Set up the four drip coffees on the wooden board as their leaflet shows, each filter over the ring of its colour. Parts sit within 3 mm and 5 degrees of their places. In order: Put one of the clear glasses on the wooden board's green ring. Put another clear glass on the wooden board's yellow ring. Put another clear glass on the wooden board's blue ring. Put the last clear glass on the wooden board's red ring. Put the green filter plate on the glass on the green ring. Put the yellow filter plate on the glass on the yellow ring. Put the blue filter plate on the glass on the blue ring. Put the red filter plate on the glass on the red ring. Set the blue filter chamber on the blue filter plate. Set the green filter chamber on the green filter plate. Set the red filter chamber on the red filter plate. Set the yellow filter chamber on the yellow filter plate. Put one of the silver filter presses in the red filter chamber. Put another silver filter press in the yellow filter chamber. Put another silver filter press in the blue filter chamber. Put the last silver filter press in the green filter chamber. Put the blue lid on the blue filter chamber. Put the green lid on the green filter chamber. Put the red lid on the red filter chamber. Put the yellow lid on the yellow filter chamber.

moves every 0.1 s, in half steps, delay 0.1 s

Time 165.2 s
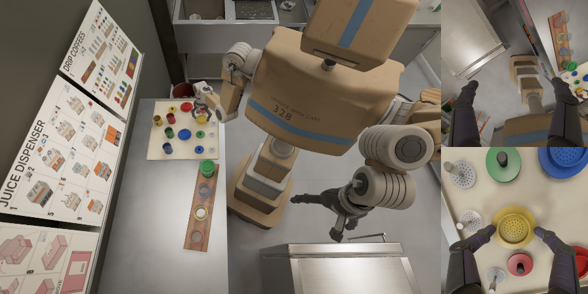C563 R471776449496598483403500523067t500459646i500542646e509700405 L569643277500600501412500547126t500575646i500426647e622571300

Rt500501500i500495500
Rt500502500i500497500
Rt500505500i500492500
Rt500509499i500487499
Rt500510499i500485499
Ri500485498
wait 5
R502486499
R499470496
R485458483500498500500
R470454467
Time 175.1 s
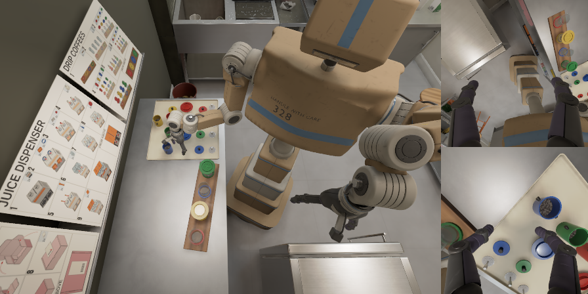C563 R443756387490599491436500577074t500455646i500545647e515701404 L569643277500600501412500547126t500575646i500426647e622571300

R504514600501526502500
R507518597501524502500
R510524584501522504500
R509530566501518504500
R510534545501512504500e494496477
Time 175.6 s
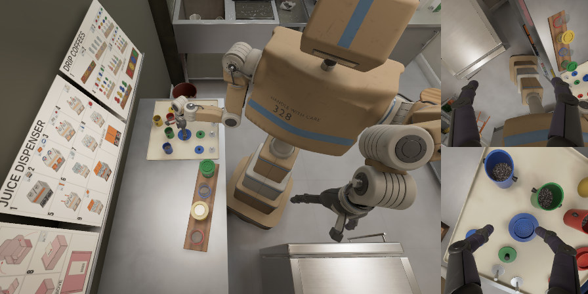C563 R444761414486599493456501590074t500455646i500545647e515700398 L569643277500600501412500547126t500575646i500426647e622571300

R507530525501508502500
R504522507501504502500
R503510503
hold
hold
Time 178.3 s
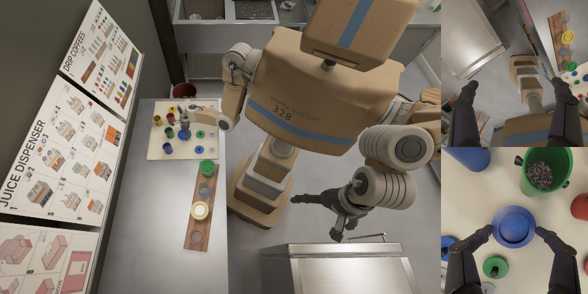C563 R445776421484599494462500593074t500455646i500545647e511699392 L569643277500600501412500547126t500575646i500426647e622571300

Rt500505500i500495500
hold
Ri500495500
Rt500505500i500495500
R502500499t500505500i500495500
Rt500505500i500495500
Rt500503500
Rt500506499i500490499
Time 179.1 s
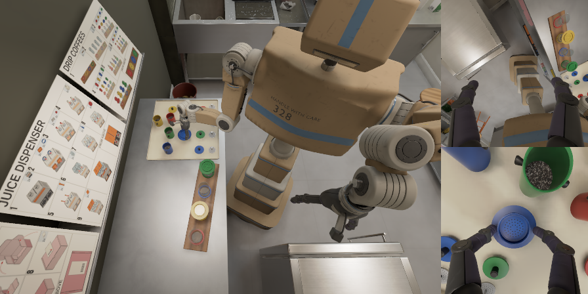C563 R445776421484598494462500593064t500460646i500541647e511699392 L569643277500600501412500547126t500575646i500426647e622571300

Rt500510498i500485498
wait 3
R502486501
R502470499
R501452498
R504436491500498500500
R504422476500496500500
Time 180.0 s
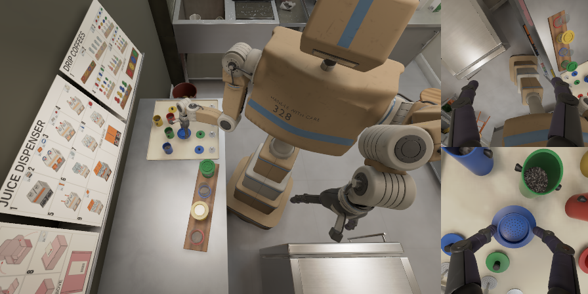C563 R445770420484598494462500593064t500460646i500541647e513699393 L569643277500600501412500547126t500575646i500426647e622571300

R503416458498492501500
R506424436498488501500
R510438421498486499500
R514454413498486499500
R518466406498484499500
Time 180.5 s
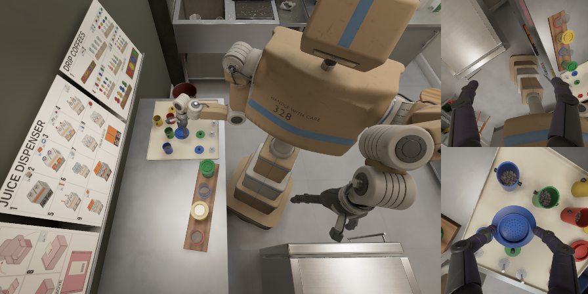C563 R446752409484598493456499590064t500460646i500541647e521701405 L569643277500600501412500547126t500575646i500426647e622571300

R522478403498484499500
R526482402498484501500
R530488403498484501500
R534492404498484501500
R536494403498484501500
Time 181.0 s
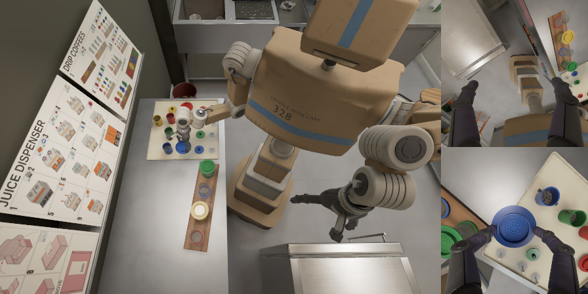C563 R452746380486599491442499582064t500460646i500541647e520700413 L569644277500600501412500547126t500575646i500426647e622571300

R539494407498484499500
R544494408498484499500
R548494408498484501500
R551496412498484501500
R552496416498484499500
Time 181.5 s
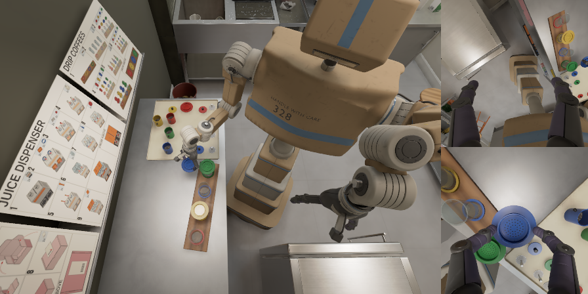C563 R462745357487599489432499573064t500460646i500541647e512700412 L569643277500600501412500547126t500575646i500426647e622571300

R554496421498486499500
R553496428498486499500
R546500440498488499500
R538504455498492501500
R525508470498494501500
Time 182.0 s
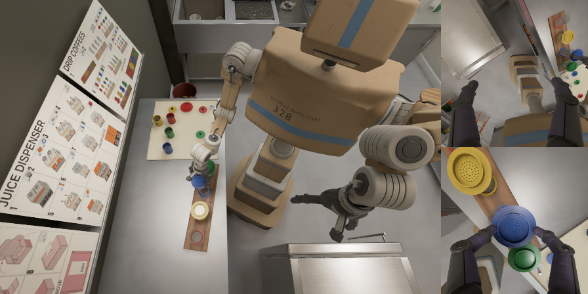C563 R477745334489599487422500563064t500460646i500541647e508700403 L569643277500600501412500547126t500575646i500426647e622571300

R513508486
R509504494498498499500
hold
hold
hold
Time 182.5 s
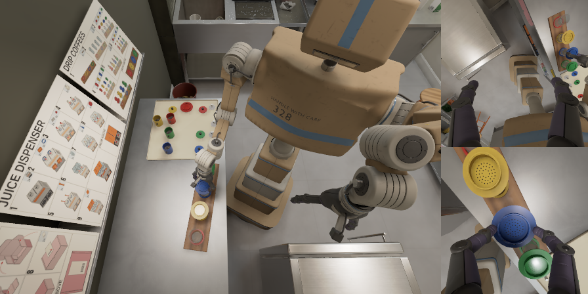C563 R481747329490599486420500561064t500460646i500541647e509700400 L569643277500600501412500547126t500575646i500426647e622571300

hold
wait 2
R501506504
R501514504
R502516501
R502514501501500502500
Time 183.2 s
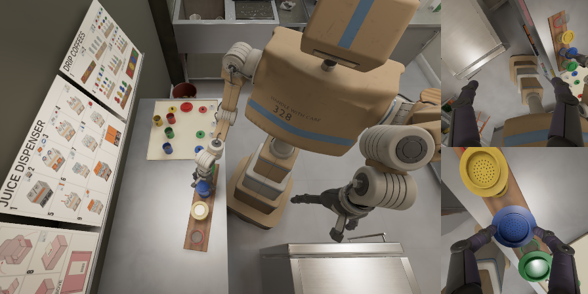C563 R481750329490598486420501560064t500460646i500541647e510700400 L569643277500600501412500547126t500575646i500426647e622571300

R501508502
R501504502
hold
hold
hold
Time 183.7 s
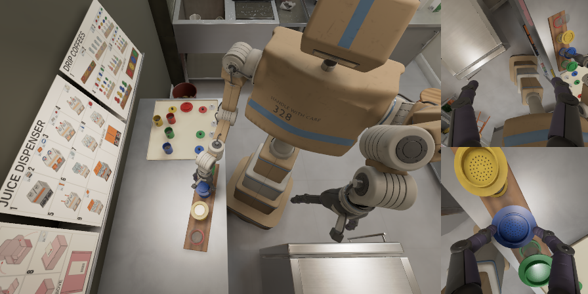C563 R481752329489598486420500560064t500460646i500541647e510700400 L569643277500600501412500547126t500575646i500426647e622571300

R501494502t500508499i500487498
R502492501t500503500i500494500
Rt500496500i500501500
Rt500494500i500504500
R501496502t500494500i500506500
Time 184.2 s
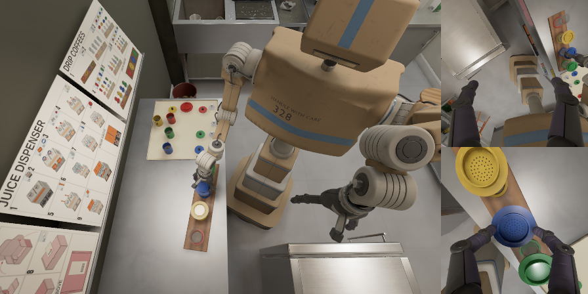C563 R481751329489598486420500561065t500459646i500540647e510700400 L569643277500600501412500547126t500575646i500426647e622571300

Rt500497500i500504500
hold
hold
R502482501
R499466504500502500500
R488452516498508501500
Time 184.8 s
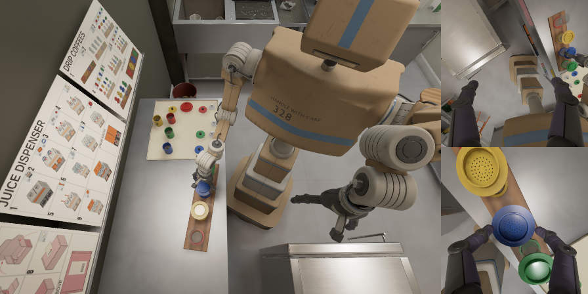C563 R481751329489598486420500560074t500454646i500545647e509700401 L569643277500600501412500547126t500575646i500426647e622571300

R477448529495516503500
R462464545493524506500e485500537
R451482557492530508500e492500546
R447498564494534508500
R447506566496534507500
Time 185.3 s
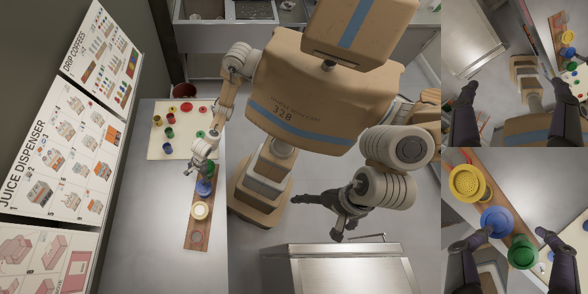C563 R472740338482597483432500574074t500454646i500545647e506700409 L569643277500600501412500547126t500575646i500426647e622571300

R446510568496534509500
R445512575496534509500
R445514579496534509500
R447514580498534509500
R448512584498534509500
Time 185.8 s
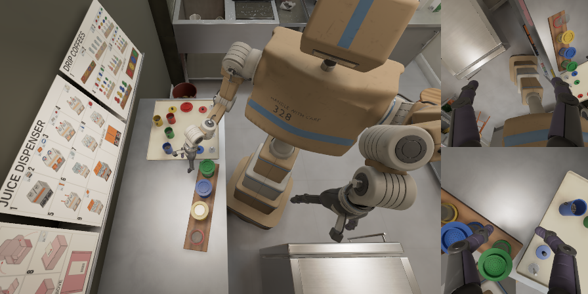C563 R456744358471595487459500591074t500454646i500545647e509699421 L569643277500600501412500547126t500575646i500426647e622571300

R449512586498534507500
R452512590500532506500
R456512590500530508500
R459512594500530508500
R463512595502530508500
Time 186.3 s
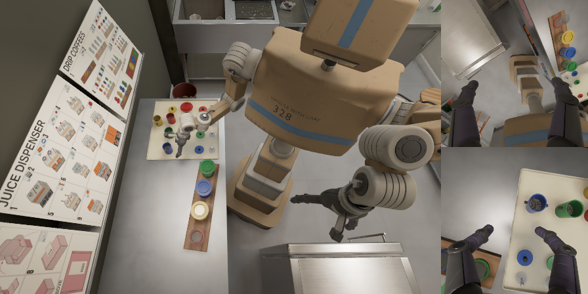C563 R442747382463593495489501599074t500454646i500545647e519700421 L569643277500600501412500547126t500575646i500426647e622571300

R468512596502530508500
R473512598502530506500e509500481
R479512599502530506500
R485512599502528508500
R490512602504528507500
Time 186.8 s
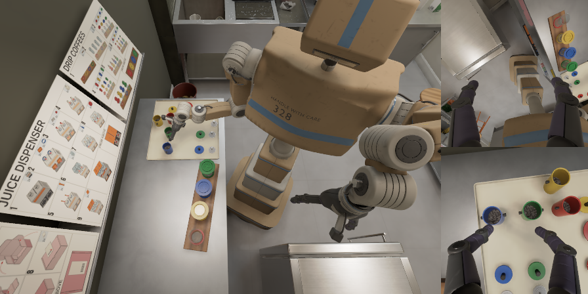C563 R434751406459591506515500599074t500454646i500545647e525700413 L569643277500600501412500547126t500575646i500426647e622571300

R496512600503530505500
R502512601503532505500
R508512601503532505500
R515512602503532505500
R521514596503532505500e495500514
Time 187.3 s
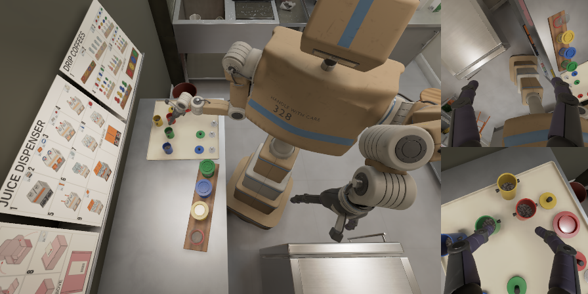C563 R432755437458588521545500589074t500454646i500545647e523700410 L569643277500600501412500547126t500575646i500426647e622571300

R530514596503534503500e496500518
R533514593503534503500e494500516
R537520585502532501500e493500514
R537524575500530500500e491498513
R532528558500524500500
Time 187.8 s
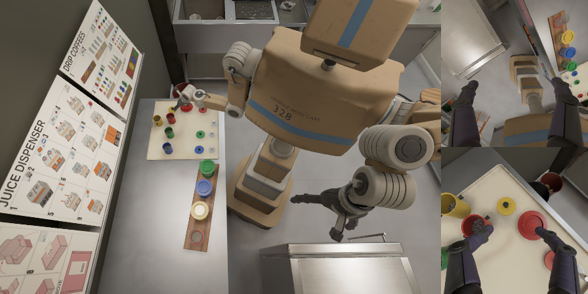C563 R440760463464586535570500571074t500454646i500545647e521701413 L569643277500600501412500547126t500575646i500426647e622571300

R525530541500518500500
R516526523500510500500
R508520508
R505510503
hold
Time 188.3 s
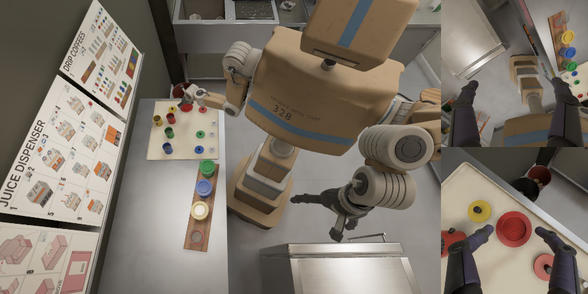C563 R445768473470587540580500561074t500454646i500545647e518700415 L569643277500600501412500547126t500575646i500426647e622571300

hold
hold
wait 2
R502506501500502500500
R503516503
R502520501
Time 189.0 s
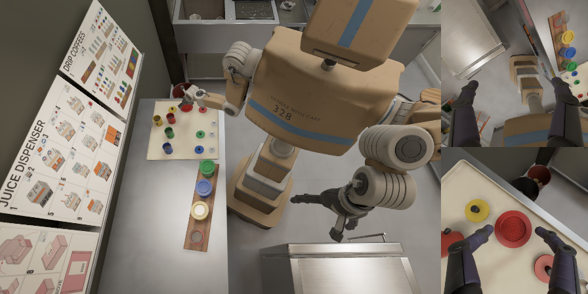C563 R445770473470587540580500560074t500454646i500545647e518700415 L569643277500600501412500547126t500575646i500426647e622571300

R502522501
R502518501
R502514501
R502510501
R502504501
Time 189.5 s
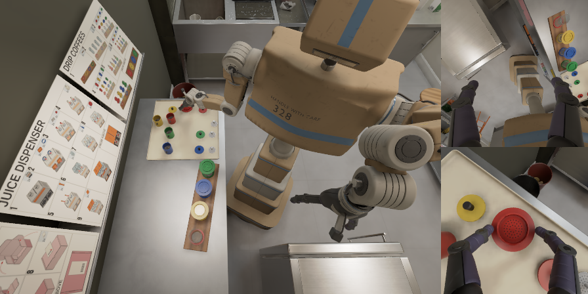C563 R445776474470587540580500560074t500454646i500545647e516700415 L569643277500600501412500547126t500575646i500426647e622571300

hold
hold
Rt500505500i500495500
hold
Rt500505500i500495500
Rt500505500i500495500
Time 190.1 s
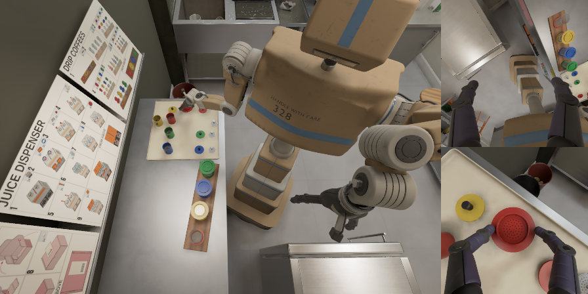C563 R445776474470587540580500560068t500457646i500542647e515700416 L569643277500600501412500547126t500575646i500426647e622571300

Rt500505500i500495500
Rt500499500i500495500
Rt500501500i500498500
Rt500505499i500493499
Rt500509499i500488498
Rt500511499i500486498
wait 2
R502486499
R502470499
R499448496500498500500
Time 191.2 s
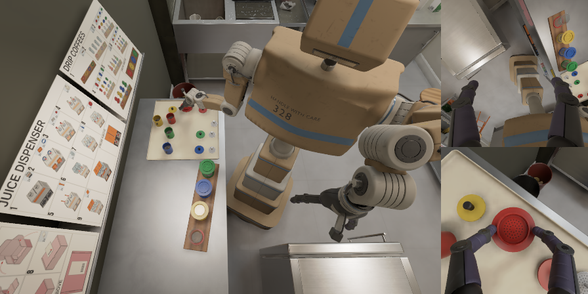C563 R445775473470587540580500560064t500459646i500540647e516700415 L569643277500600501412500547126t500575646i500426647e622571300

R497430490500494500500
R491418475498488499500e523500500
R483412459497482497500
R478420440497476495500
R474436426495470495500
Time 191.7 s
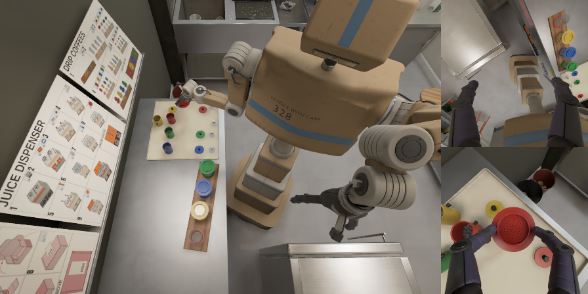C563 R442755466468588535573499568064t500460646i500540647e521700415 L569643277500600501412500547126t500575646i500426647e622571300

R471452415495466497500
R471464408497464497500
R474474403497464497500
R477480399497464497500
R480486396498466499500
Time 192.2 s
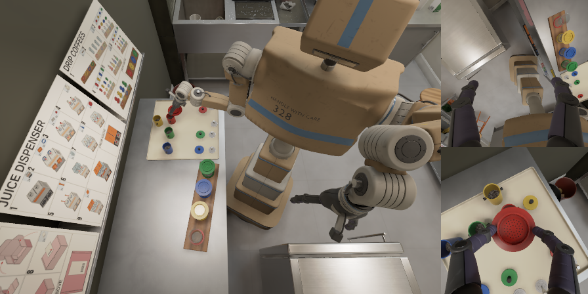C563 R434744441462590522548499588064t500460646i500540647e522700414 L569644277500600501412500547126t500575646i500426647e622571300

R482492395498466499500
R486496394498466499500
R490496393498466501500
R496496393498466501500
R499496397498468501500
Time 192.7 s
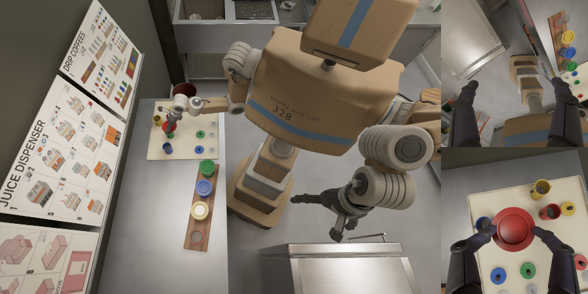C563 R430744411458590508518499598064t500460646i500540647e521700418 L569643277500600501412500547126t500575646i500426647e622571300

R503498396498468501500
R505498395498468501500
R509498396498468501500
R513498395498468501500
R517496394498468501500
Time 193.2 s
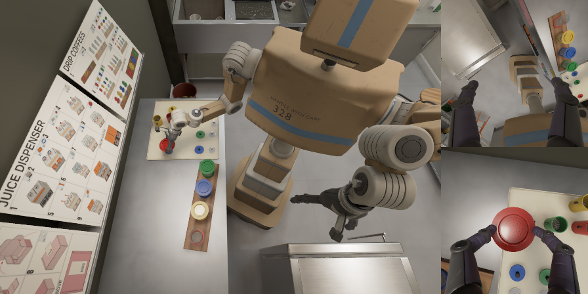C563 R430744385457590497491499600064t500460646i500540647e515700418 L569643277500600501412500547126t500575646i500426647e622571300

R520498395500468500500e471500477
R522498397498468499500e475500469
R525496398498466499500e481502460
R526496398498464501500e487502450
R530496397498464501500
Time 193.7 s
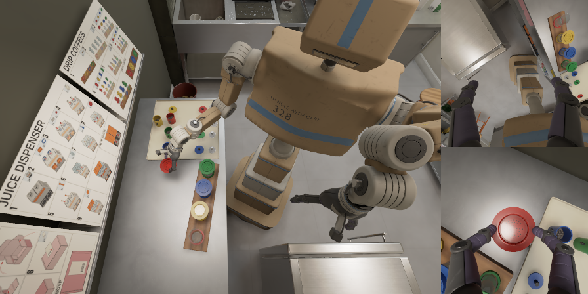C563 R435744356461591484461499592064t500460646i500540647e507700413 L569643277500600501412500547126t500575646i500426647e622571300

R533496398498464501500
R534498402498466501500
R536498403498466499500
R540496402498464501500
R542496402498464501500
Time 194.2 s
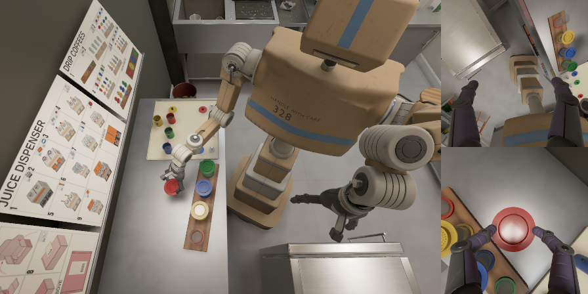C563 R445745325469590471431499572064t500460646i500540647e504699398 L569643277500600501412500547126t500575646i500426647e622571300

R543498406498464501500
R547496407496464501500
R550496408496464501500
R550496410496464501500e491476444
R553498411494466502500
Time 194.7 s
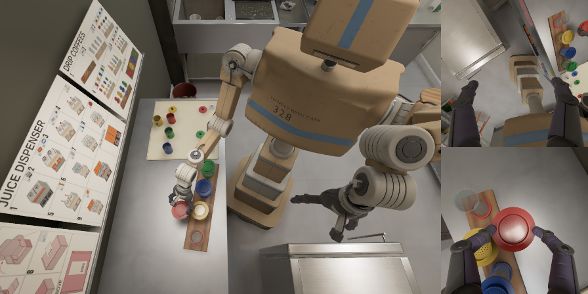C563 R457745298480590461410499545064t500460646i500540647e503695382 L569643277500600501412500547126t500575646i500426647e622571300

R552498418494468502500
R551498426494470500500
R546502440494474500500
R536504455494480502500
R524506473494486502500
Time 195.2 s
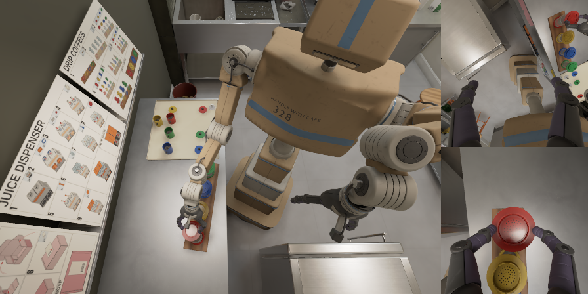C563 R470746277491588453402500518064t500460646i500540647e501688368 L569643277500600501412500547126t500575646i500426647e622571300

R515506486496492499500
R509504495
hold
hold
hold
hold
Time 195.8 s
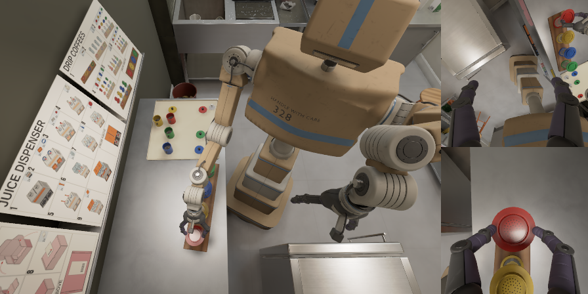C563 R473748273494587450401500513064t500460646i500540647e501686365 L570643277500600501412500547126t500575646i500426647e622571300

hold
R499496504
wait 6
R503506503
R501514504
R501514504
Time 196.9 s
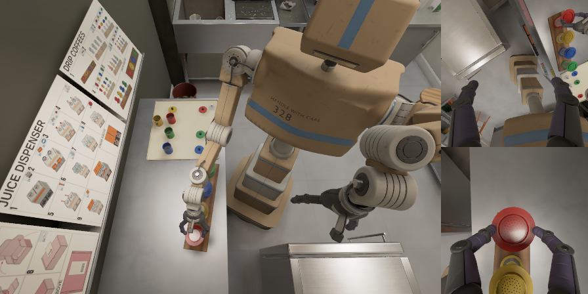C563 R473748273494587450401500513064t500460646i500540647e501686365 L569643277500600501412500547126t500575646i500426647e622571300

R501512504
R503508503
R503504503
hold
hold
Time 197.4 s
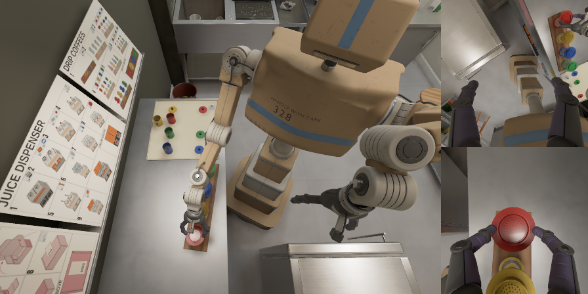C563 R473752274493587450401500513064t500460646i500540647e501685365 L569643277500600501412500547126t500575646i500426647e622571300

hold
hold
R501494502t500508499i500487498
R501492502t500503499i500494499
Rt500497500i500502500
R503494503t500495500i500505500
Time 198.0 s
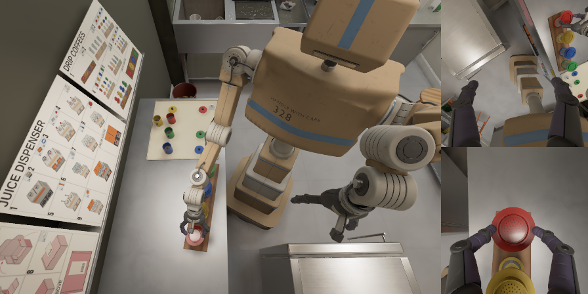C563 R473752274493587450401500513064t500459646i500540647e501685365 L569643277500600501412500547126t500575646i500426647e622571300

Rt500495500i500506500
Rt500497500
Ri500502500
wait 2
R501480504t500505500i500495500
R498466509
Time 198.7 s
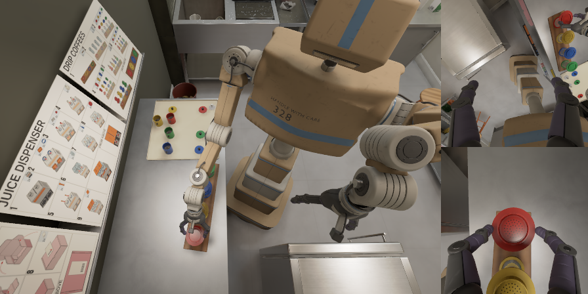C563 R473752274494587450401500513074t500454646i500545647e501685365 L569643277500600501412500547126t500575646i500426647e622571300

R481466528502502499500t500501500i500499500
R460472550502506499500t500504500i500494500
R448484570502508499500t500501500i500499500
R442500584504510499500t500504500i500494500e487520543
R441508588506510498500t500501500i500501500
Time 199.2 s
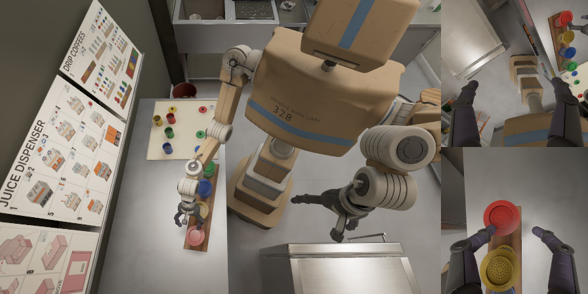C563 R465745283492587451401500517063t500460646i500539647e501690372 L570643277500600501412500547126t500575646i500426647e622571300

R443508588504510499500t500499500i500501500
R447508587504510499500t500499500
R450508590504510501500
R451508594504512501500
R453508595506512498500
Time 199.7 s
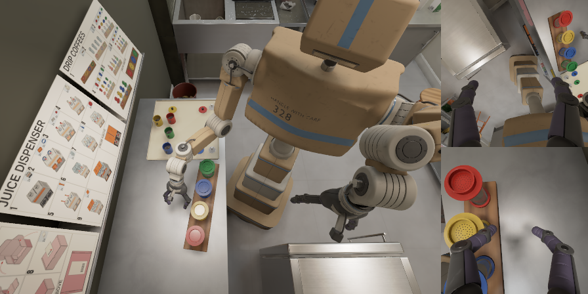C563 R449748308488589456403500526063t500460646i500539647e501695384 L569643277500600501412500547126t500575646i500426647e622571300

R457508596506510498500
R461508595504510499500
R464508597504510499500
R466508596506510498500
R467508600506512498500e486502524
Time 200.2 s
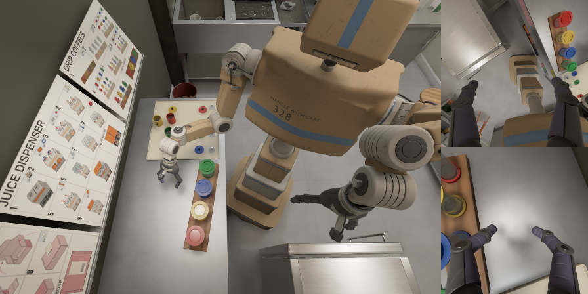C563 R437751334485590460407500536063t500460646i500539647e503697390 L569643277500600501412500547126t500575646i500426647e622571300

R469508599504512499500
R472508603504512499500
R477508601506510498500
R480508603506510498500
R483508600504512499500
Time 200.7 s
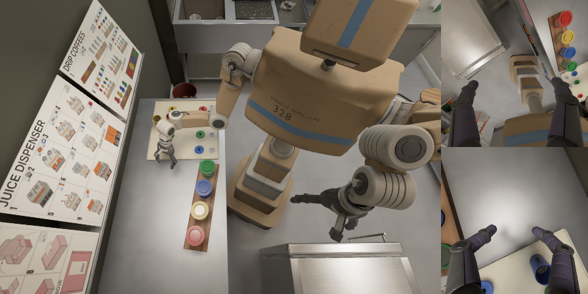C563 R429754360482592465411500545063t500460646i500539647e500697395 L569643277500600501412500547126t500575646i500426647e622571300

R487508597504512499500
R489508592505510497500
R491508575503508497500
R495510559504506499500
R500510539504506499500
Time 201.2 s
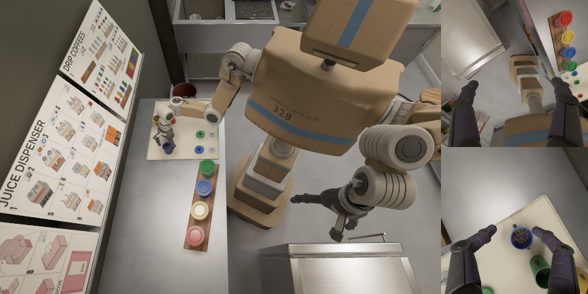C563 R424758388481593470416500554063t500460646i500539647e495697402 L569643277500600501412500547126t500575646i500426647e622571300

R502510522
R501504512
R503498503
hold
hold
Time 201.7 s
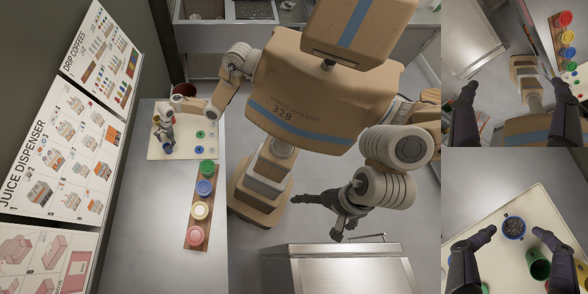C563 R423761394481594472417500556063t500460646i500539647e495697407 L569643277500600501412500547126t500575646i500426647e622571300

hold
hold
R504496499
hold
hold
R502496499
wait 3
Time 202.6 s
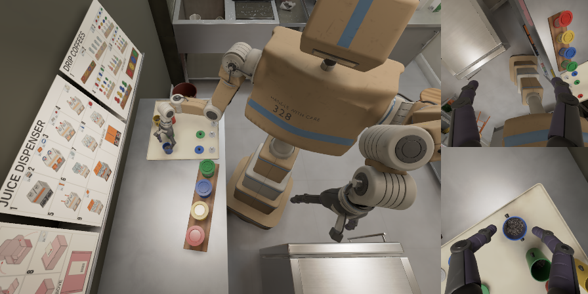C563 R424761393481594472417500556063t500460646i500539647e496697406 L569643277500600501412500547126t500575646i500426647e622571300

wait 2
R502506501
R502516501
R502518501
R504520501
R504518501
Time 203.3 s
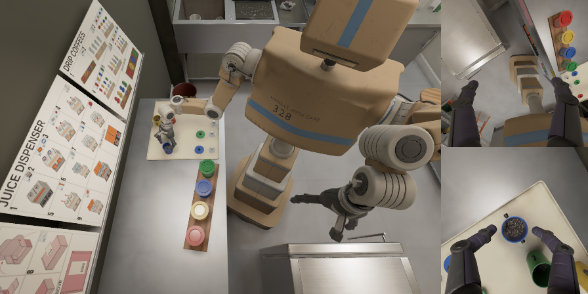C563 R424765393481594472417500556063t500460646i500539647e496697409 L569643277500600501412500547126t500575646i500426647e622571300

R502514501
R502508501
R502504501
R502500499
hold
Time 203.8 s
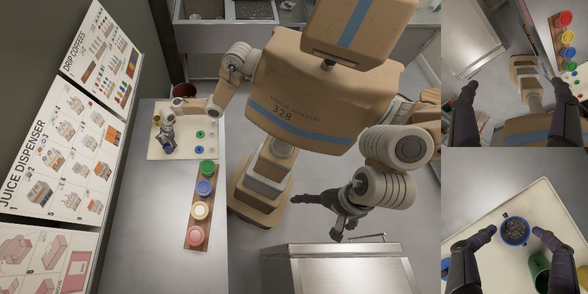C563 R424769393481594472417500556063t500460646i500539647e496697411 L569643277500600501412500547126t500575646i500426647e622571300

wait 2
Rt500505500i500495500
hold
Rt500505500i500495500
Rt500505500i500495500
Rt500505500i500495500
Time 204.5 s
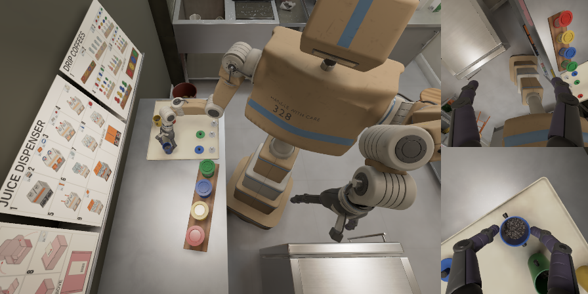C563 R424769393481594472417500556053t500465646i500535647e496697411 L569643277500600501412500547126t500575646i500426647e622571300

Rt500505500i500495500
Rt500501500i500498500
Rt500504499i500493499
Rt500508498i500488497
Rt500509498i500486497
Rt500510498i500485497
Ri500486497
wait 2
R502484501
R504470499
R506460484499502502500
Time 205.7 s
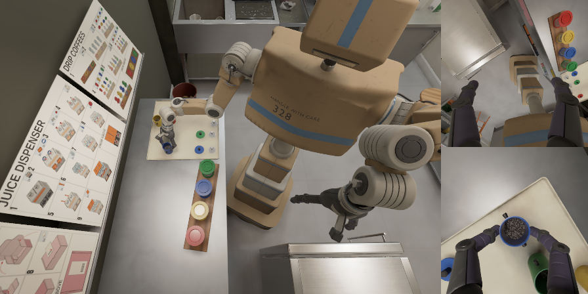C563 R424768393481594472417500556046t500469646i500531647e496697410 L569643277500600501412500547126t500575646i500426647e622571300

R509454463498506501500
R515454438498508501500
R520458420498510501500
R527462414498512501500
R534464410500512500500
